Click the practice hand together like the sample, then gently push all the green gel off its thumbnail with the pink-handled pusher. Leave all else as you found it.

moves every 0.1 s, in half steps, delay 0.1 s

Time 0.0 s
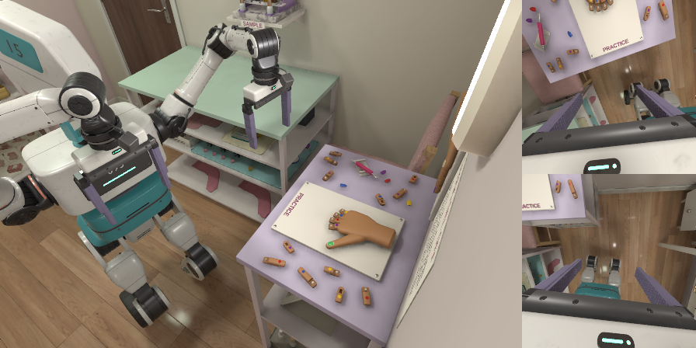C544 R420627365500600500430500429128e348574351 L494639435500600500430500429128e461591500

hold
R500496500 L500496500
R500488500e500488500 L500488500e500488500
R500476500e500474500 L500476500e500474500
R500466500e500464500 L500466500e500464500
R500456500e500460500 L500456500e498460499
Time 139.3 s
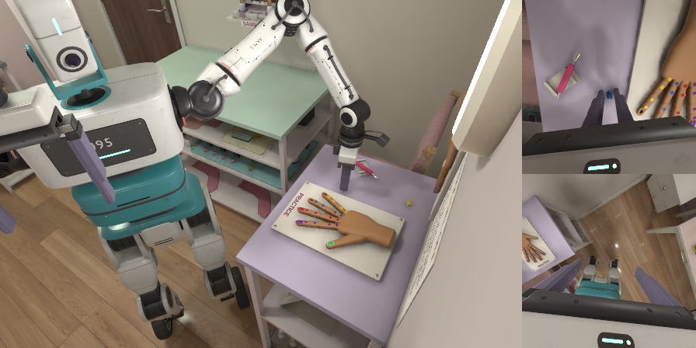C544 R419583323500600500406500467128e348531342 L550684424500600500467500406023e512565462

hold
hold
L500498500500500500497
L500486500
L500472500500504500500
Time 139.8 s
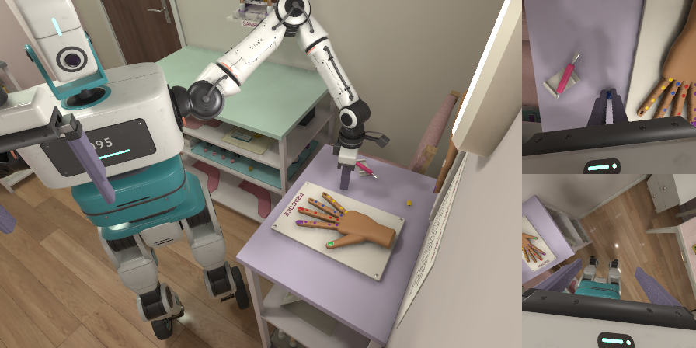C544 R419583323500600500405500467128e348531342 L550684424500600500467500406012e512565462

L497468497500524500500
L493472496500548500500
L488470492500572500500
L482466490500590500500
L478464489500596500500
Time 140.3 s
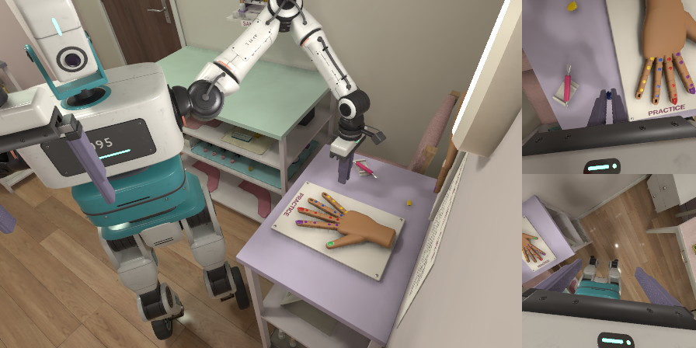C544 R419583323500600500405500467128e348531342 L548676422500600500431500428012e508562465

L475468486500598500500
L472472484500598500500
L467476483502598501500
L466480481502598501500
L464486480500598500500
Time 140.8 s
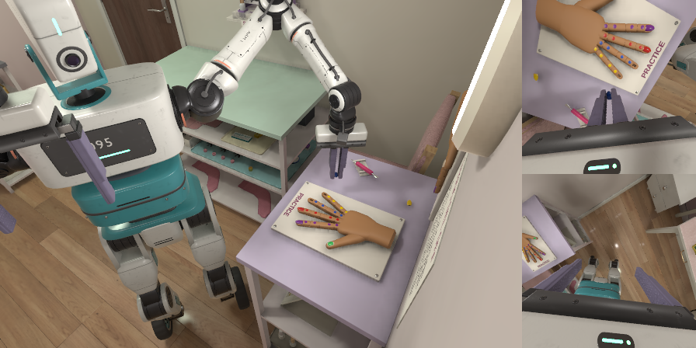C544 R419583323500600500405500467128e348531342 L541667418500600500401500513012e503562471

L463492479500596500500
L463496479500596500500
L463502479499598502500
L463506479499598502500
L463514479500596500500
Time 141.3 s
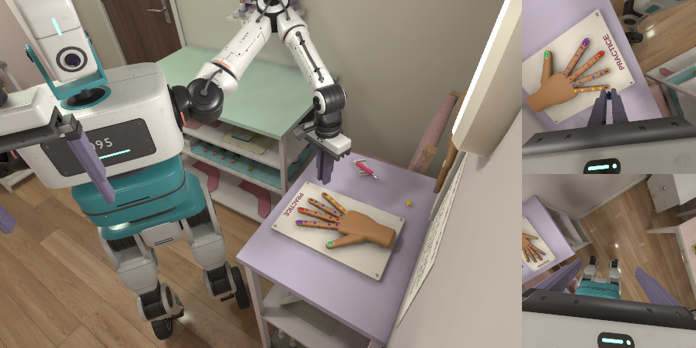C544 R419583323500600500406500467128e348531342 L530666413500600500451500587012e502565474

L466520481500596500500
L472526484500596500500
L475530486500596500500
L482532490500584500500e519518490
L488528492500568500500e518516489
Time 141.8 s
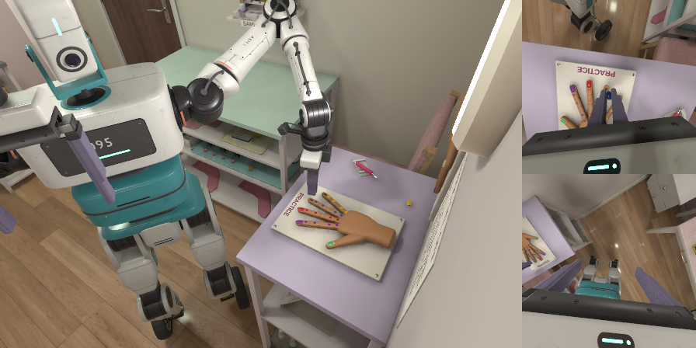C544 R419583323500600500406500467128e348531342 L522673408500600500538500592012e506568472

L493520496500548500500e511510493
L496512499500530500500
L500506500500516500500
hold
hold
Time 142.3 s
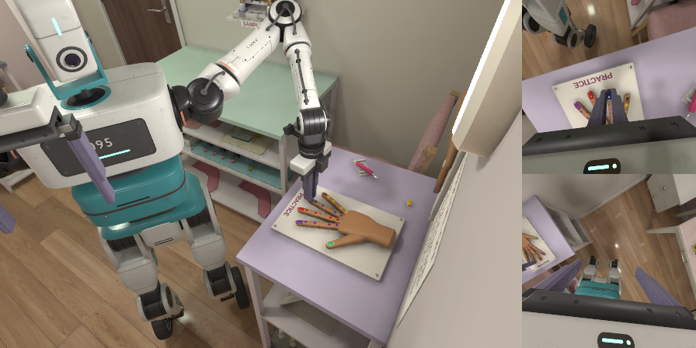C544 R419583323500600500405500467128e348531342 L521677407500600500567500574012e509571471

hold
L499506502
L499510502500498500500
L500510500
L500508500
L500508500
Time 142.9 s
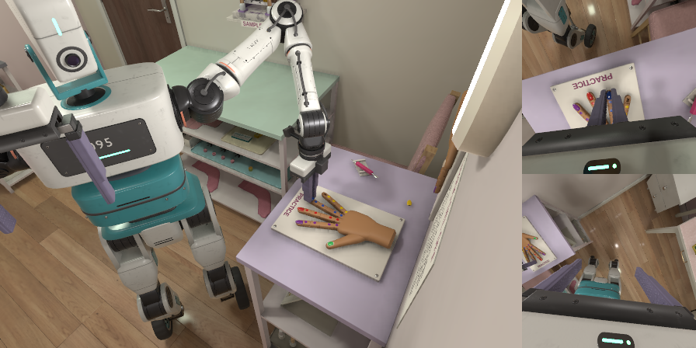C544 R419583323500600500405500467128e348531342 L521679407500600500566500575012e509571470

L500506500
hold
hold
L500502500500500500504
hold
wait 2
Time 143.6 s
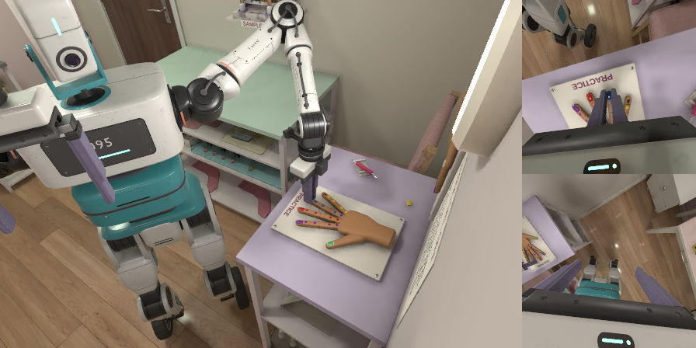C544 R419583323500600500406500467128e348531342 L521680407500600500566500575015e510571470

L500500500
L500490500
L500482500
hold
L501500498
